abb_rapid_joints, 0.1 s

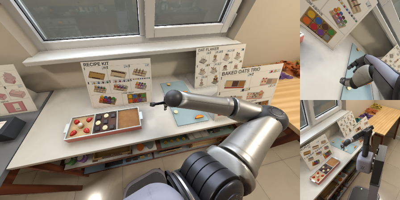R joints 145 86 34 138 -126 -82 86, 409 -273 94, 0 1 -100, 85 -53 0, 18, tips 12 18 105, 12 60 106, 6 37 62, -8 34 56. Torso joints 658. Base. Head -26 49. Camera 120 -36 568, 59 -28 -76, -43 -90 0
MoveAbsJ [144.9,86.2,34.1,137.7,-125.5,-82.2,85.7], vmax, fine, tool0;
g_MoveTo 18.0;
Set_thumb [12.4,18.0,104.8];
Set_index [12.4,60.4,105.8];
Set_middle [5.6,36.8,61.8];
Set_ring [-8.1,33.9,55.6];
Set_torso [658.2];
Set_base [0.0,0.0,0.0];
Set_head [-25.5,49.1];

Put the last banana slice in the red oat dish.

MoveAbsJ [144.3,100.7,34.5,137.4,-133.8,-89.9,81.4], vmax, fine, tool0;
g_MoveTo 17.7;
Set_thumb [12.0,18.1,104.8];
Set_index [12.3,60.8,105.7];
Set_middle [5.5,36.9,62.0];
Set_ring [-8.1,33.9,55.3];
Set_head [-25.6,49.1];
